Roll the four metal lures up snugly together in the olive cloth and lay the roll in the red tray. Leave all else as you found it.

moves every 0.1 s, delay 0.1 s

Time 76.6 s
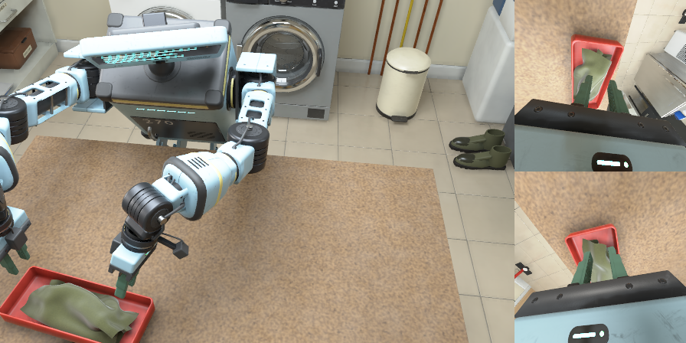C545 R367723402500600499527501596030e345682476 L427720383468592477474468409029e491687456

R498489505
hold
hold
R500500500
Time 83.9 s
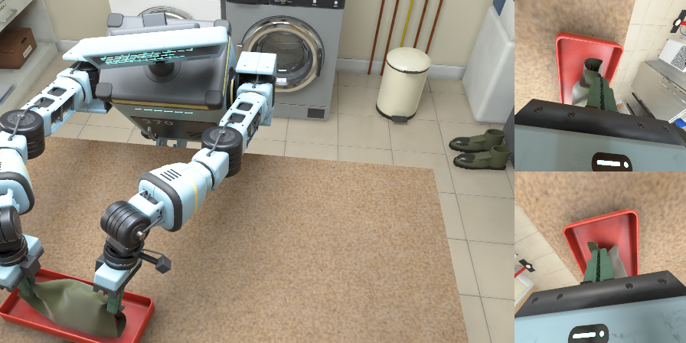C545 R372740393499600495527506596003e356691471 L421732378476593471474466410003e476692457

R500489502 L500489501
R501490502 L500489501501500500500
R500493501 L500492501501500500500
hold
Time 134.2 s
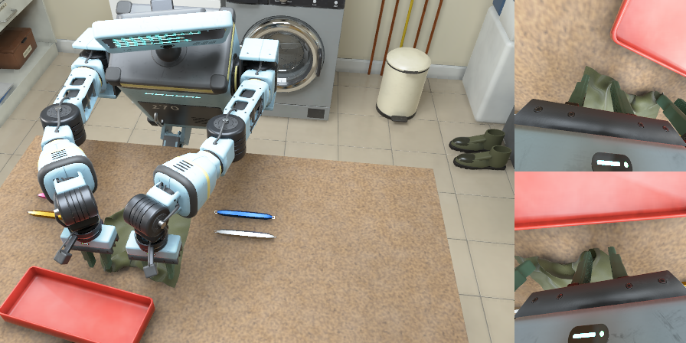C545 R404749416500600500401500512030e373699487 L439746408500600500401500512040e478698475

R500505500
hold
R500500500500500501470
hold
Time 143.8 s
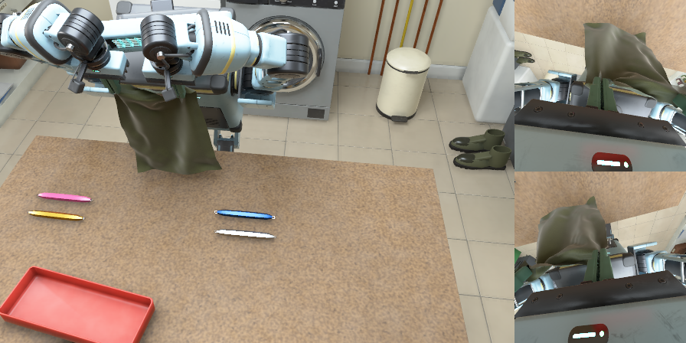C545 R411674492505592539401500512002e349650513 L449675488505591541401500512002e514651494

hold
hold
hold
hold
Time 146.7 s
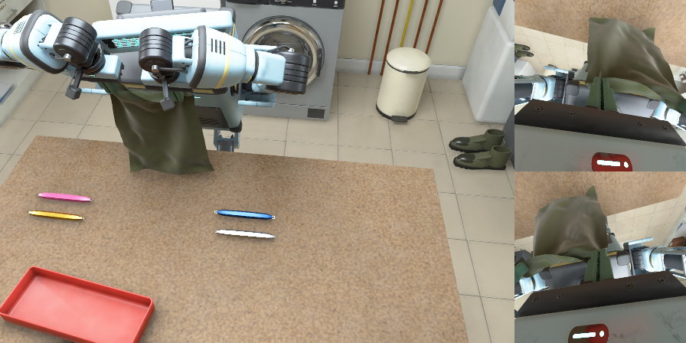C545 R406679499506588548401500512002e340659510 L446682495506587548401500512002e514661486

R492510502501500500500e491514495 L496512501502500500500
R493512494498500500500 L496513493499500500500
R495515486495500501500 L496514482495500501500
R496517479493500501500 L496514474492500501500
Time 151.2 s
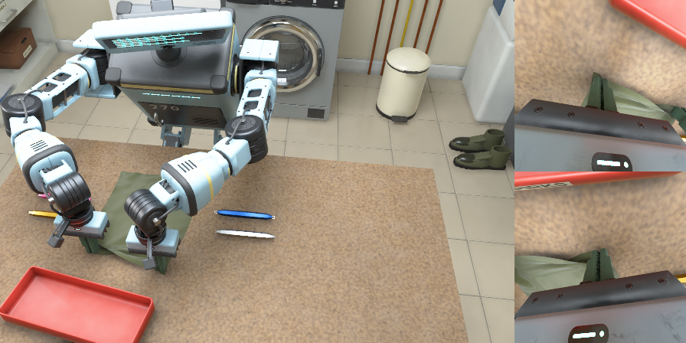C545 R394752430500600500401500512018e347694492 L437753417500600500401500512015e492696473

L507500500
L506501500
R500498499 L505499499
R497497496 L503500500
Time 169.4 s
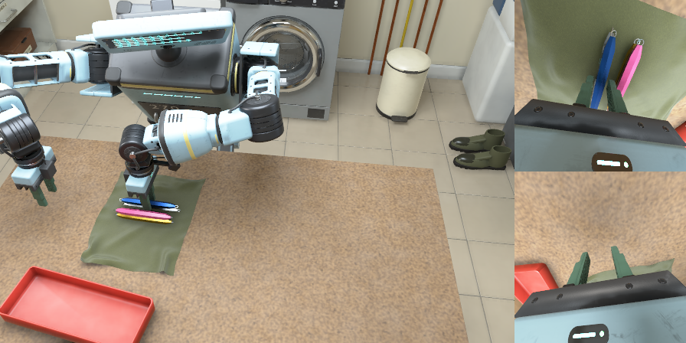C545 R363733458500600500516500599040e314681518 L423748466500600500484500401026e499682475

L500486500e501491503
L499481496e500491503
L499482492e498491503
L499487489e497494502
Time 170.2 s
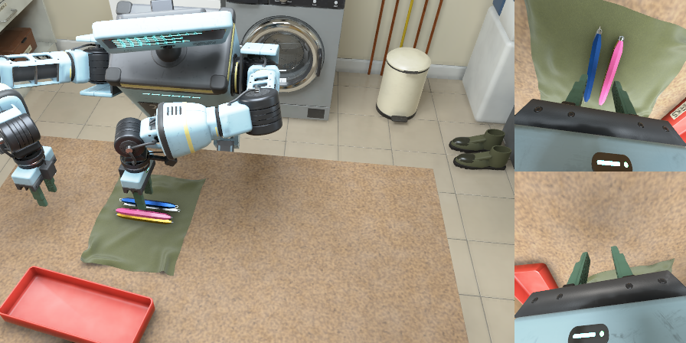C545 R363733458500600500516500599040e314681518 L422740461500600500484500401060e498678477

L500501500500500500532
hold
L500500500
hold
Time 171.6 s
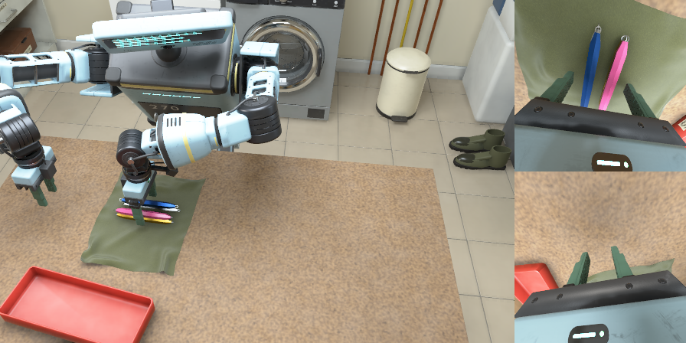C545 R363733458500600500516500599040e314681518 L422750460500600500484500401092e498683475

L500507500e499503499
hold
hold
L500500500499500500460
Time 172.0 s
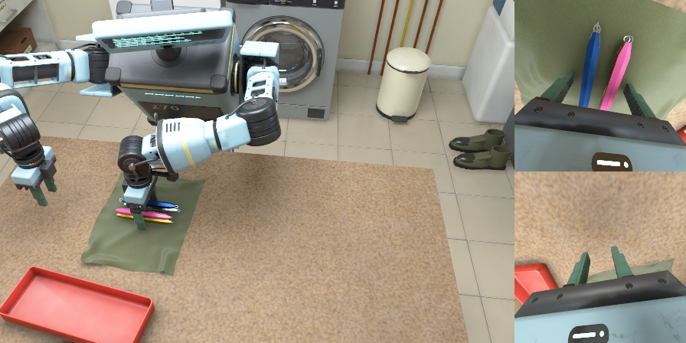C545 R363733458500600500516500599040e314681518 L422753460500600500484500401092e498684475

L500500500499500500460
L500500500500500500460
L500500500500500500468
hold
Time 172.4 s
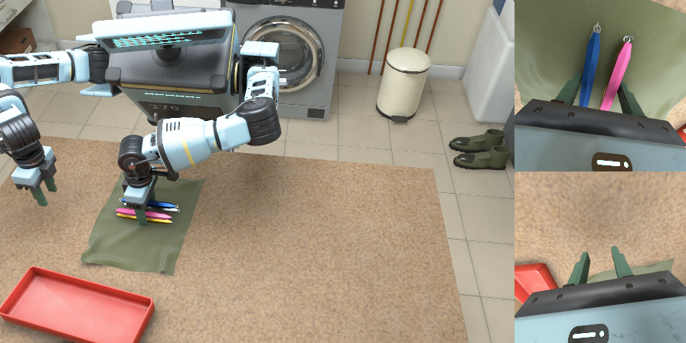C545 R363733458500600500516500599040e314681518 L422753460500600499484499401051e498684475

L500500500
L500500500501500500511
hold
hold
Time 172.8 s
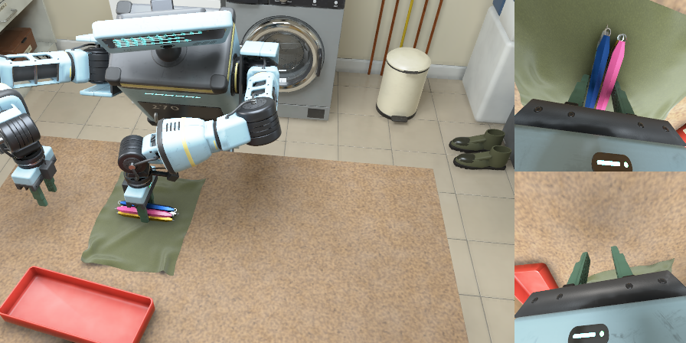C545 R363733458500600500516500599040e314681518 L422753460500600500484500401051e498684475

hold
hold
hold
L500489500
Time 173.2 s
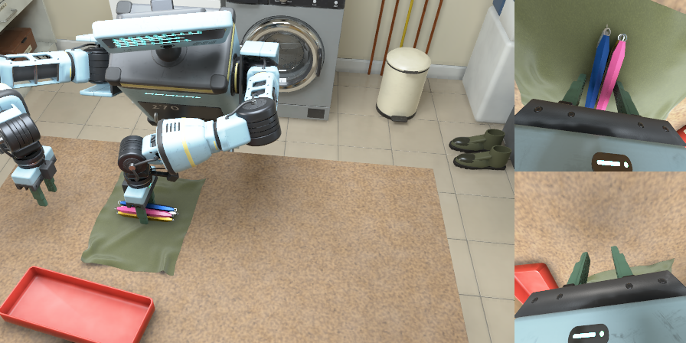C545 R363733458500600500516500599040e314681518 L422753460500600500484500401051e498684475

R501500501500499500500 L501478501500501500500
R508501508500492500500 L504470504499506500500
R517502516500483500500 L509471510500514500500
R527504525500473500500e501499500 L515481517500525500500e519489504
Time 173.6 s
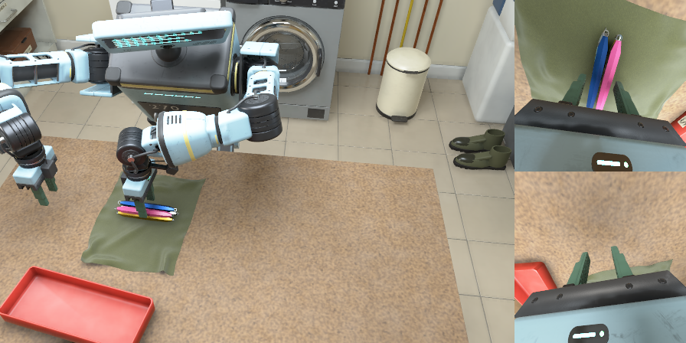C545 R365734460500600500507500600040e314681518 L423743461500600499478499403051e501679476

R533505532501465500500e502498499 L521494523500534500500e524495503
R537505535501461500500e504498496 L524499527500538500500e526501502
R538504535500461499500e507499493 L524500527500538500500e526503502
R538505536500461499500e510499490 L524501527500538500500e525503503
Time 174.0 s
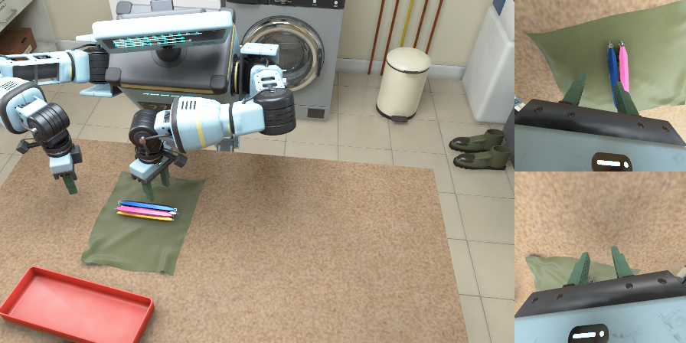C545 R379736474500600500457500590040e316680517 L432740472500600499433499426051e512678477

R537506536501462500500e512500487 L524500527501538500500
R538505535501462500500e517498484 L524500527501539499500
R537506534500462500500e519497483 L524501526500538499489
R534510532500465500500e520499482 L523506525500537500500
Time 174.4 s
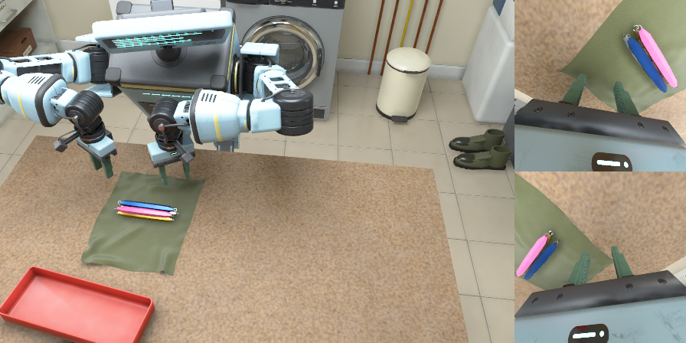C545 R396738489499600500414500552040e323679510 L443740483500600500403500474051e522680479

R529515528501470499500e521504482 L520511523500533500500
R518519518501481499500 L513517515501522500500
R508520507500492500500 L506518507501510500500
R502513502500498500500 L502513503
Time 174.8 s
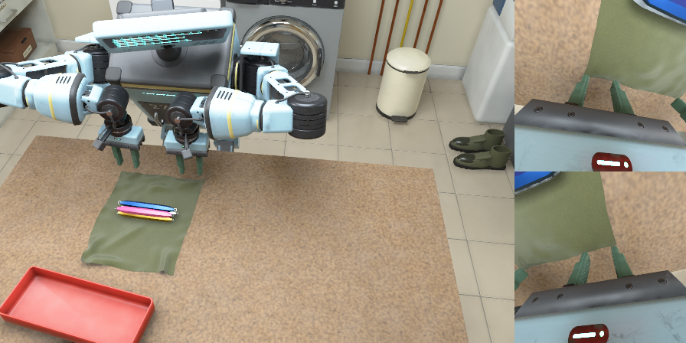C545 R406745499500600500401500517040e329682504 L450745491499600500401499515040e527685479

L500504501500501500500
L500500500
hold
R499502499 L500501500
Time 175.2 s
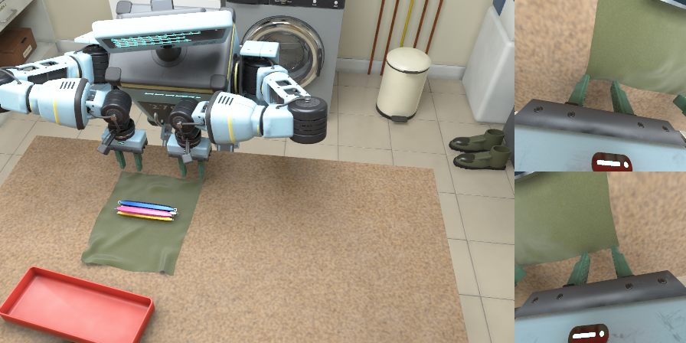C545 R406747499500600500401500516040e329683504 L450747492499600500401499516040e527686479

R497508499 L498508500
R496513500 L496514500
R497514500 L497515500
R499512500 L499512500500499500500
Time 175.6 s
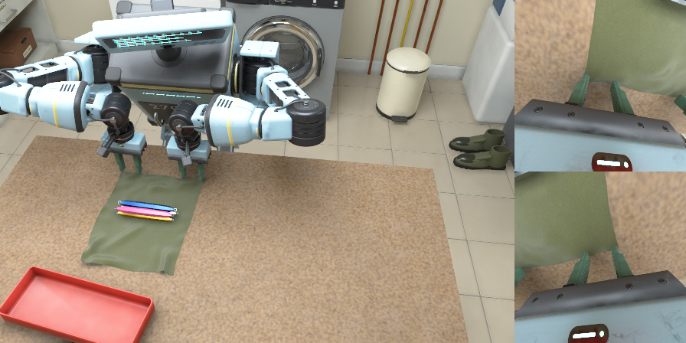C545 R405751499500600500401500516040e328685503 L449751492500600500401500516040e526689478

R500509500 L500509500
R500506500 L500506500
R500506500 L500506500
hold
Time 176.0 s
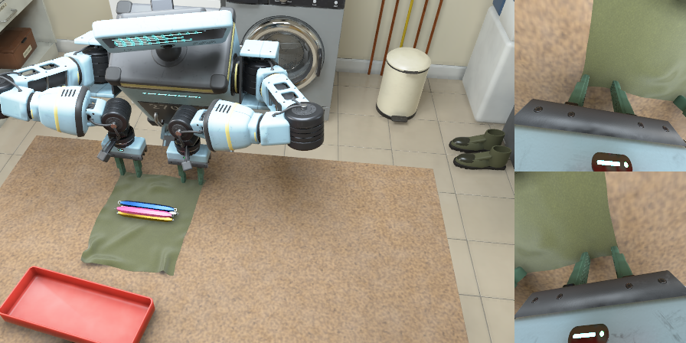C545 R405753499500600499401500516040e328687503 L449754492500600500401500515040e525690478

R500505500 L500505500
R500505500501500500492 L500505500500500500490
R502504500 L498505500500500500490
R504504499501500500490 L496504501501500500490
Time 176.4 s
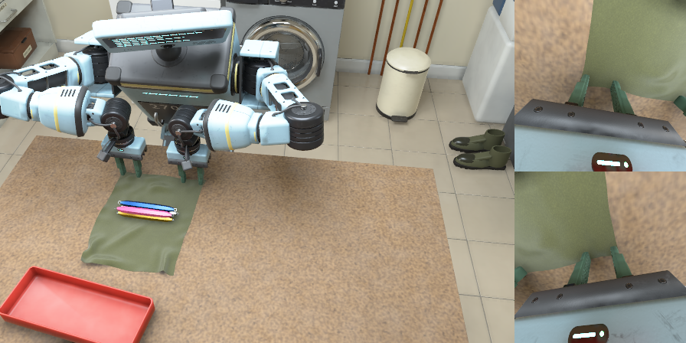C545 R405753499500600500401500516032e328687503 L449754492500600499401500515040e525690477

R505505499501500500492 L495504501
R504505499500500500490 L494505501
R504504499 L494504501500501500490
R505504499501500500491 L495504500500500500490
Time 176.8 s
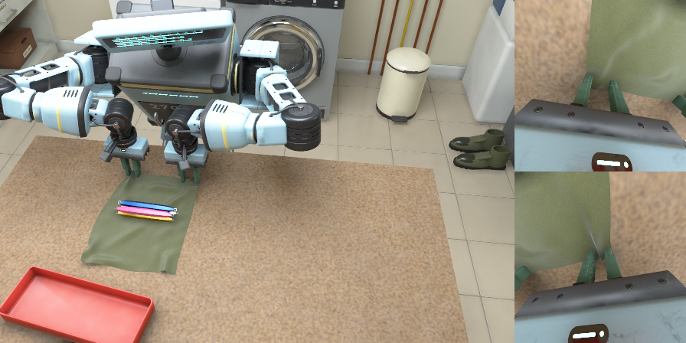C545 R407753499500600499401500516017e330687502 L447754492500600500401500516027e523690477

R506504499 L495505500500500500490
R505505499501500500495 L495505500500500500490
R505505499 L495504500501500500492
R505504499 L495504500501500500494
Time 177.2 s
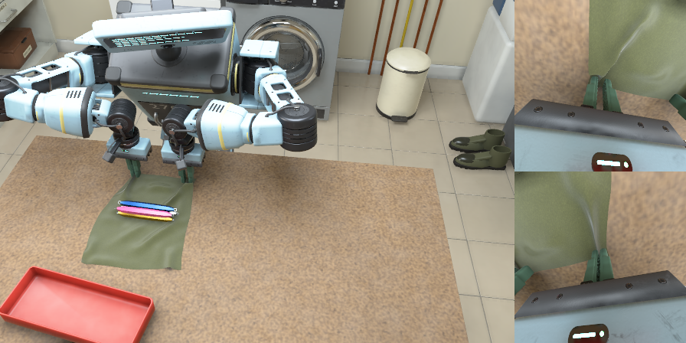C545 R409753498500600500401500516002e332687501 L445754492500600500401500516008e521690476

L496505500
hold
hold
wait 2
R500495496 L500496496
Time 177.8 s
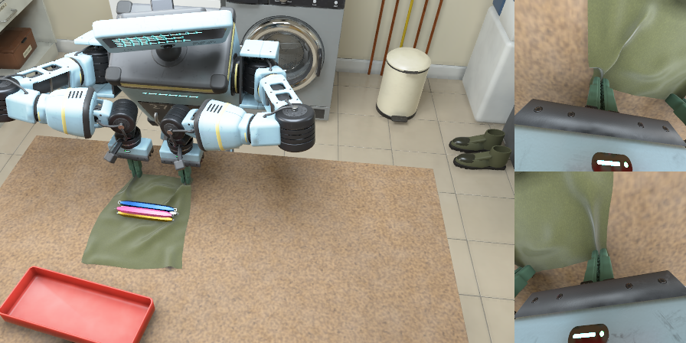C545 R410753498500600500401500516002e333687500 L444754492500600500401500515003e520690476

R499486491 L501486491
R497477484503500499500 L502477483503500500500
R496473478507500499500 L502473477507500499500
R495475471513500498500 L499475470513500498500
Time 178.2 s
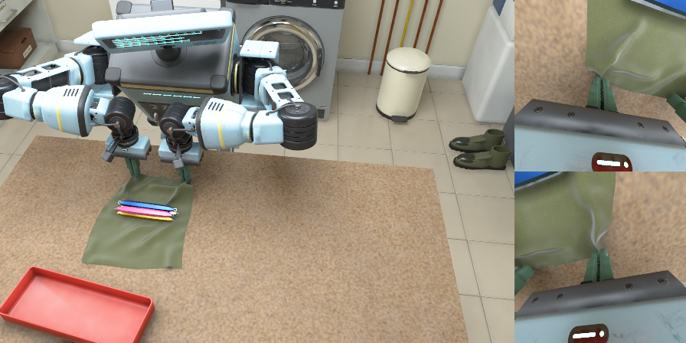C545 R409746493501600503401500516002e332685502 L445747487500600503401500516002e522688477

R494480466518500497500 L496479465518500497500
R494486464521500496500e512509490 L495485464521500497500e480508495
R494491465523499496500e519511487 L495490465523500497500e473508491
R495496468522500496500 L495496468523500496500
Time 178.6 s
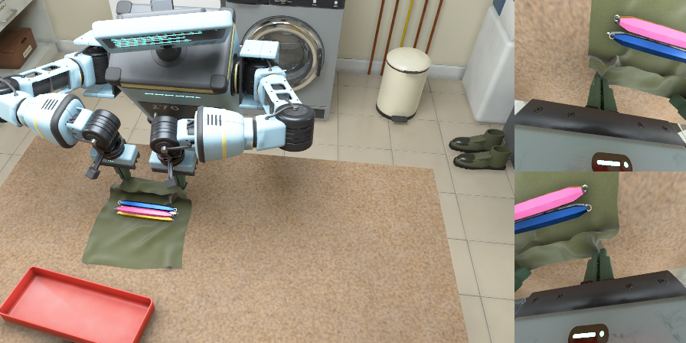C545 R406738479505595531401500516002e336689498 L443739472505595530401500516002e515690475

R495500470522500497500 L495500470522500496500e462512493
R495502473519500498500 L495503473519500497500e462508496
R496504475514500498500 L496503474514500498500e463508498
R497505478510500499500 L497505477510500498500e463504500
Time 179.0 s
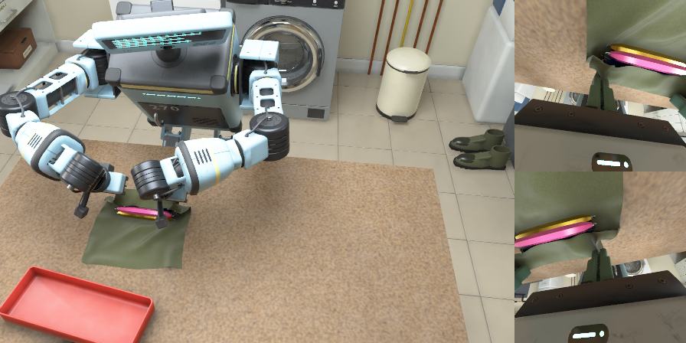C545 R404738466509581558401500516002e349696491 L441738460509581558401500516002e498695472

R497508480507500499500 L497509480507500498500e465497504
R497510484e519503495 L497510484503500499500e471494504
R498511490e512501497 L498511489e482500502
R499507495500500501500e506500499 L500507494e492502502
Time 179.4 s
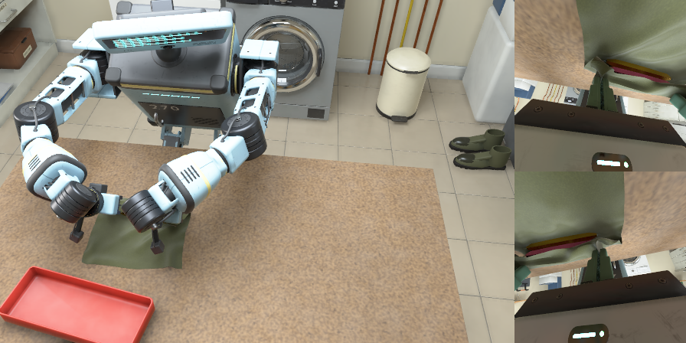C545 R403741459511575565401501515002e357698489 L440742452511575565401500516002e486694474

hold
L500501500
hold
hold
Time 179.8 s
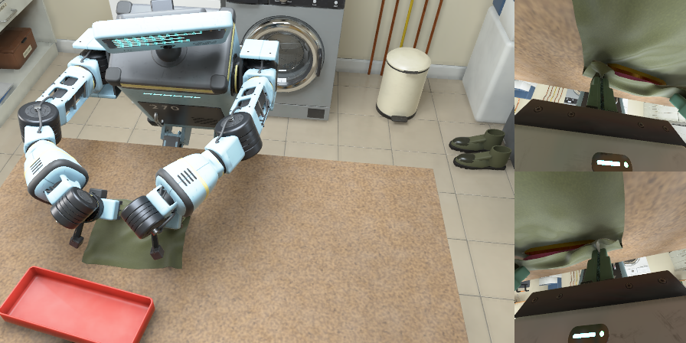C545 R403743458510575566401500515002e358699489 L440743452511575565401500516002e486695474

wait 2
R500501500 L500501500
R500502500500500500514 L500502500501500500513
hold
R500502500500500500513 L499502500500500500514
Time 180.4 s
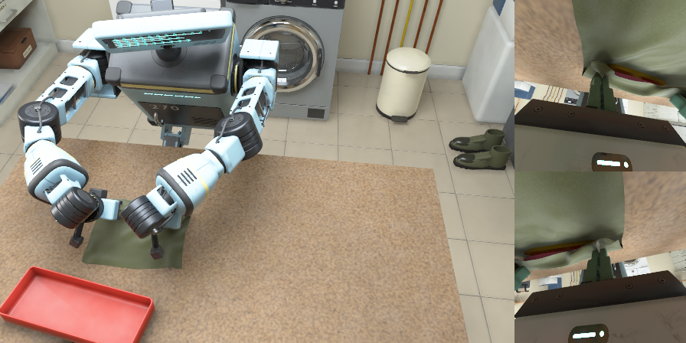C545 R403743458510575565401500515014e358699489 L440744451511575565401500516013e485695474

R500501500
R500500500498500500540 L500500500498500500540
R500498502491500501540 L502498502492500501540
R499495505484501503540 L503496504484499503540
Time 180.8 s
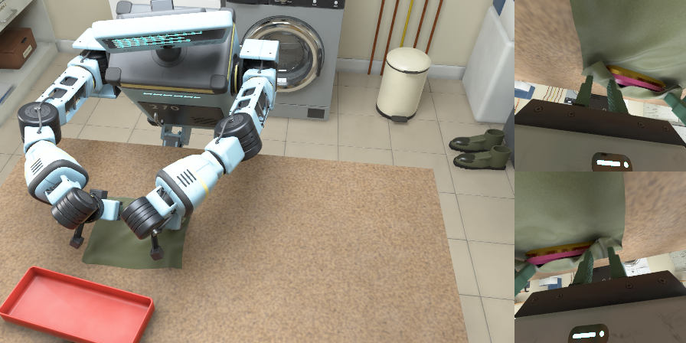C545 R403744458510577563401500515041e355697489 L440744451511577563401500516041e489693473

R499493507480501503540 L503493507479499504540e539466503
R499493507478500503532 L503492507478500504532e537465508
R499495505483500502500 L502495505484500503500e525476507
R500497502492500501500 L501498502493500501500
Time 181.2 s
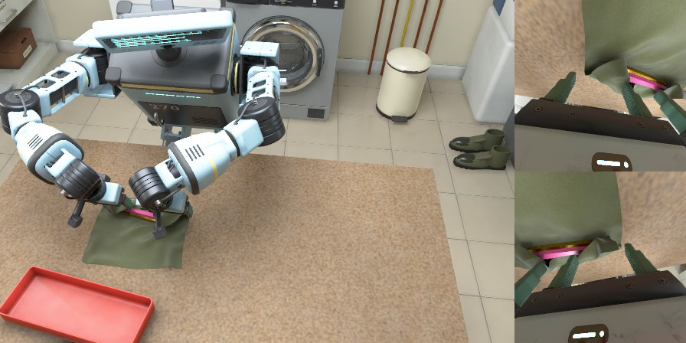C545 R402741461506592538401500516095e343689495 L441741454506592538401500516095e503680476

hold
L500500499500500500500
hold
hold
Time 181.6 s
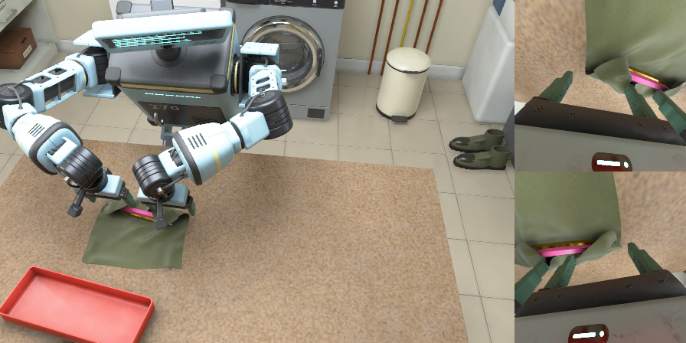C545 R402741461506594534401500516095e342689495 L441741454505594535401500516095e504680476

hold
hold
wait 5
R499492498496500501500 L500492498495500501500
R497484496491500502465 L501484496490500501500
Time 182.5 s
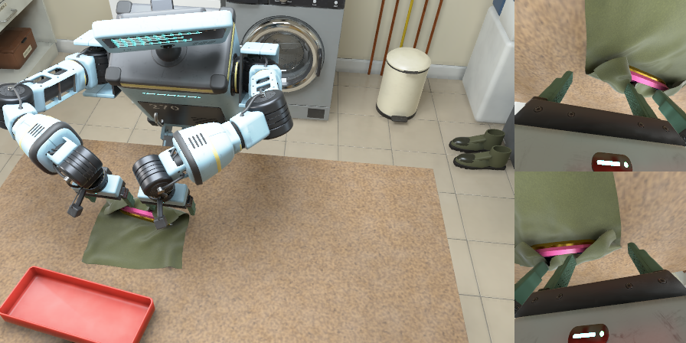C545 R402740461506594534401500516095e342688495 L441741454505594534401500516095e505679476

R495480496488500502500 L502478496488500502500
R490482496488500502500e487482512 L500479497487499502485
R476488494489500502500e480486515 L495484500488492501500e507479510
R461494492491500501500e471494518 L490489505490483500500e503486507
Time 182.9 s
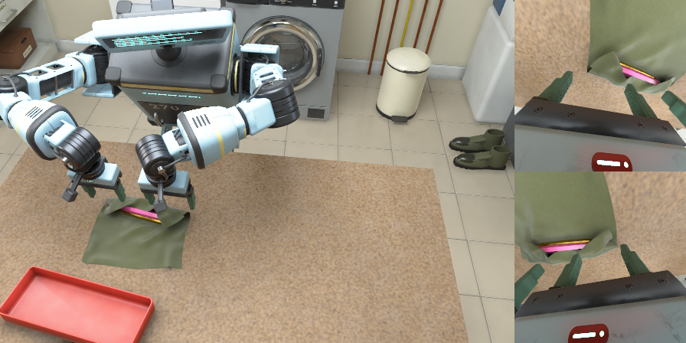C545 R399732459503598517401500516060e336681500 L441732453502599517401500514083e509670480

R447497490491500501500e464500523 L486495506493472498500e499494503
R442498490490500502500e463503525 L484500506496464498500e494500499
R453499492492500502500e471503522 L482501505497460498500e491500499
R469500495495500501500e482502515 L483501506498459498500e488498500
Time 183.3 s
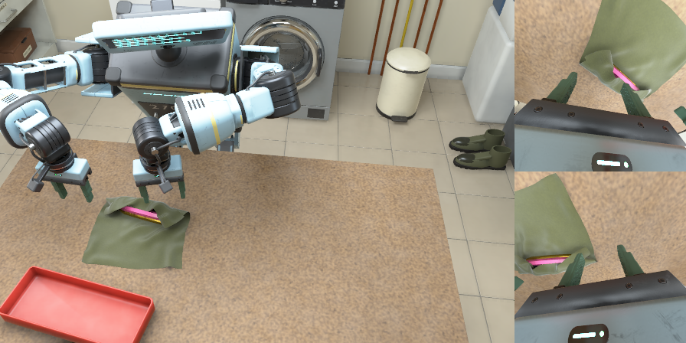C545 R377731455501600503401500516060e322682510 L435730455499600507405502470080e507669481

R485500498 L483501505498460498500e488500499
L483501505498460498500
L483502505498459498500e487501499
L484502505498460498500e486500500
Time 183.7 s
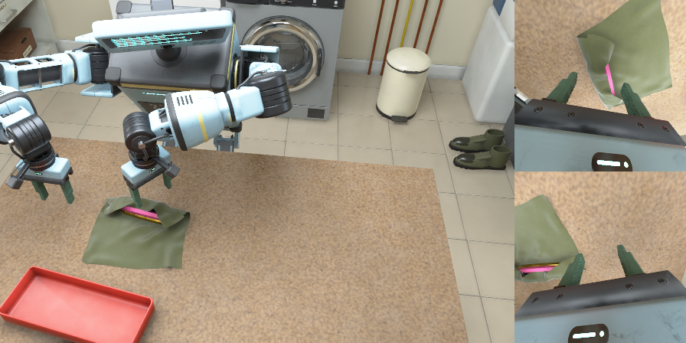C545 R371731454500600500401500516060e320682512 L428731457499600503439502421080e501668481

L486501505498465498500
L488500504498472499500
L493500503499483500500e494500500
R500500499
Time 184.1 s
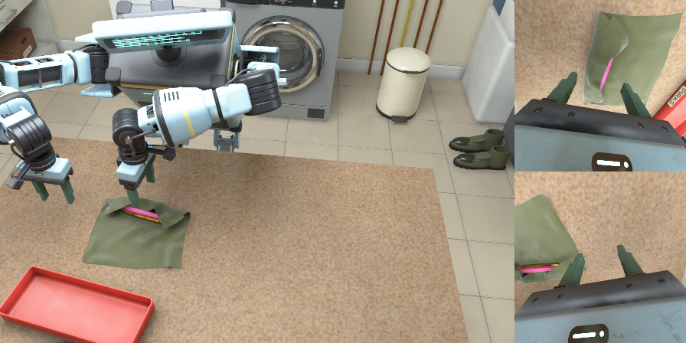C545 R371731454500600500401500516060e320682512 L422731459500600500482500402080e496667481

R500500499
hold
hold
hold
L500509500
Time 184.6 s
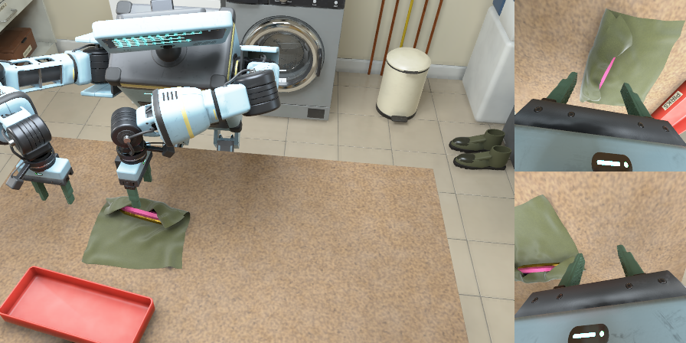C545 R371731454500600501401500516060e320682512 L422731460500600500484500401080e497668481

L500517501
L500523502
L500525502
L501525502
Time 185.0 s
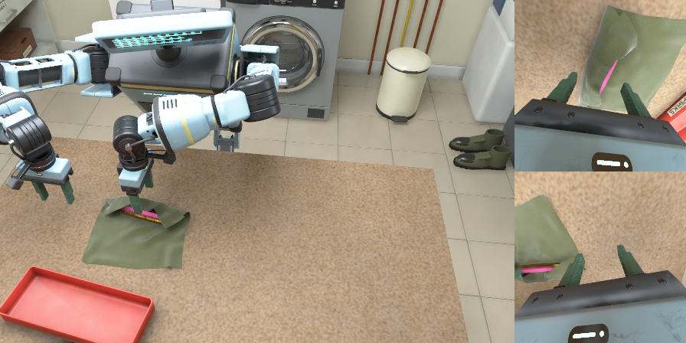C545 R371731454500600501401500516060e320682512 L422740460500600500484500401080e497672479

L501523501e497507497
L500520500
L499516500
L500514500
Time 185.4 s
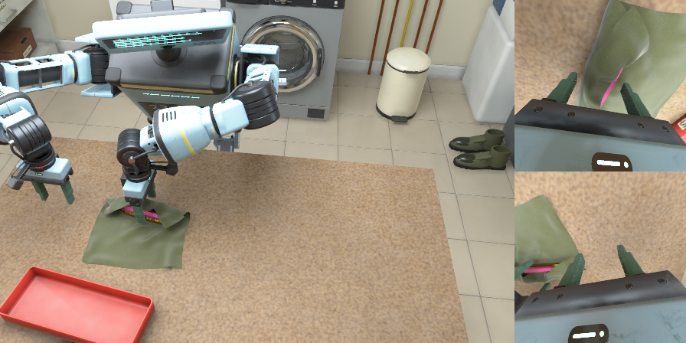C545 R371731454500600501401500516060e320682512 L422749460500600500484500401080e496675478

L500513500
L500508500
hold
hold
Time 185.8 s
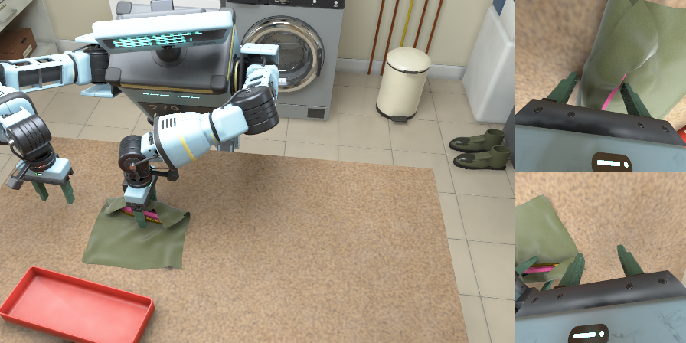C545 R371731454500600501401500516060e320682512 L422753460500600500484500401080e496677477

L500500500500500500482
hold
hold
hold
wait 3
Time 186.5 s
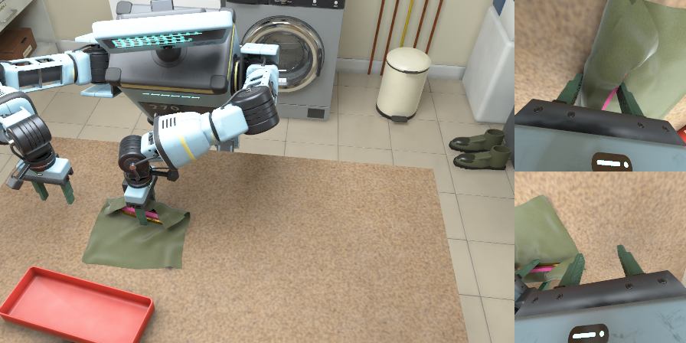C545 R371731454500600501401500516060e320682512 L422753461500600500484500401062e496677477

hold
L500500500500500500490
hold
hold
hold
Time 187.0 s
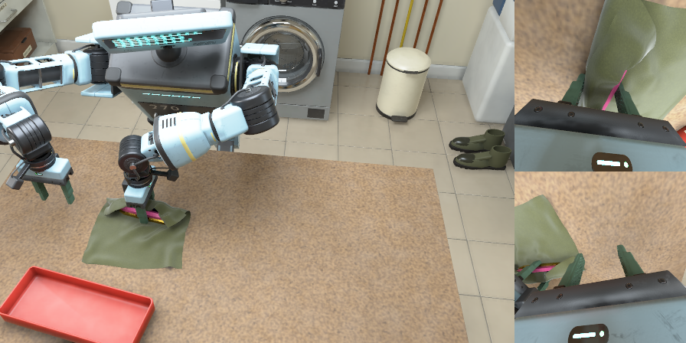C545 R371731454500600501401500516060e320682512 L422753461500600500484500401052e496677477

L501500500500500500494
hold
L500500499
hold
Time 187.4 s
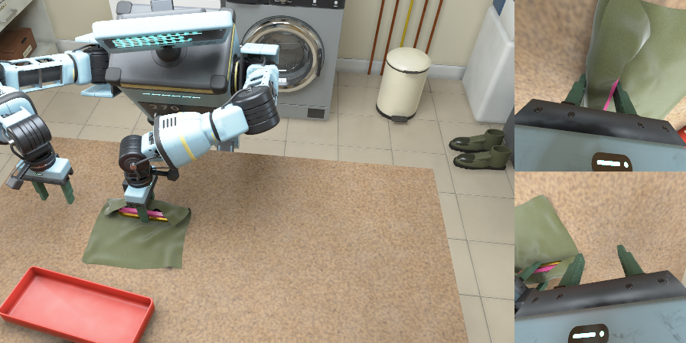C545 R371731454500600500401500516060e320682512 L422752461500600500484500401047e496677477

L500501500499500500495
L500501500
hold
hold
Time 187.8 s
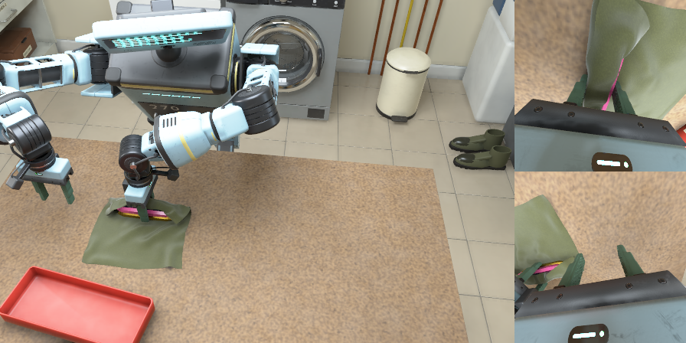C545 R371731454500600500401500516060e320682512 L422752461500600500484500401043e496677477

hold
hold
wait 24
R505501503499512500525
R511501506499525500500 L500501500500500499515
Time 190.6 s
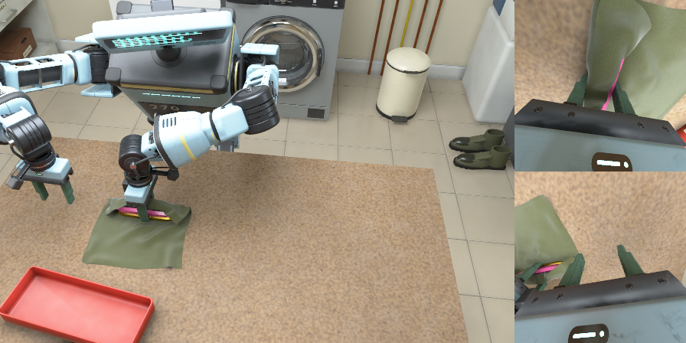C545 R371731454500600500402500518060e320682512 L422752461500600500484500401043e496677477

R515501508500533500500
R517502509500538500500e506492498 L500500499500500500500
R517503510500540500500e506490499
R517502511501540500500e506492498 L500498500
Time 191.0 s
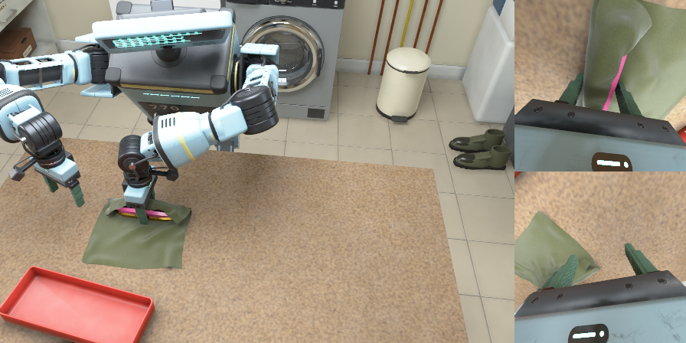C545 R378732458500600499423500564085e322679511 L422753460500600500484500401058e496677477

R517502510501540500500e507491498 L500491500
R518502510500540500500e508490498 L500482500
R519502510500540500500e509491497 L500476500
R521503509500539500500e511492495 L501474501500500500527
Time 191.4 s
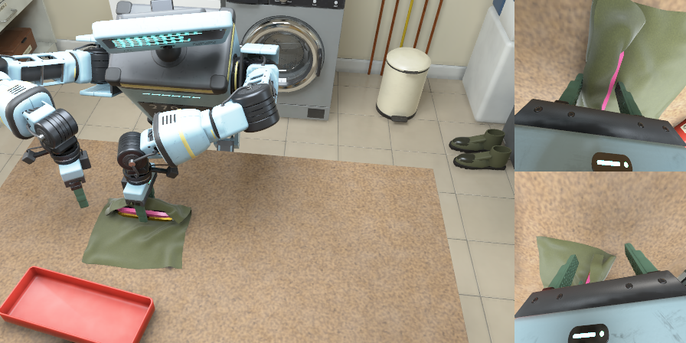C545 R385733462500600500473500596085e325675510 L422747460500600500484500401058e496674478

R526505506500532500500e517492491 L508478499
R531505502500523500500 L517484496
R534506498500512500500 L526490494
R533508496500504500500 L530496493e527497503
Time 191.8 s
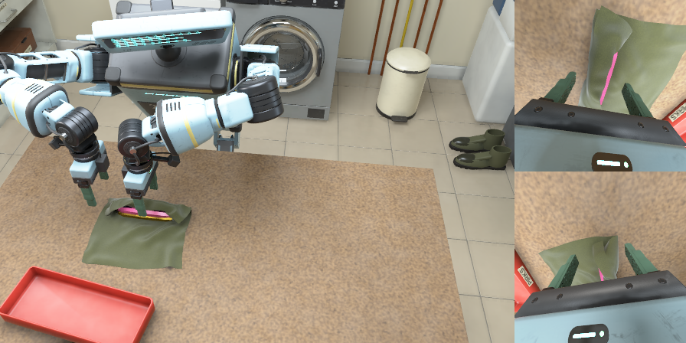C545 R397735464500600500515500599085e334673505 L427739459500600500484500401085e503671480

R526512496 L526504494e522500502
R517516497 L518511496e515503500
R508519498 L509516498
R502518499 L503517500
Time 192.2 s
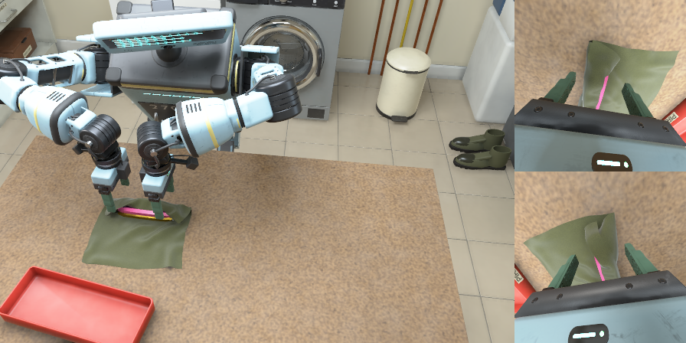C545 R407740463499600500516500599085e341675500 L437741457500600500484500401085e510672480

R500511500 L500511500
hold
L500500500
hold
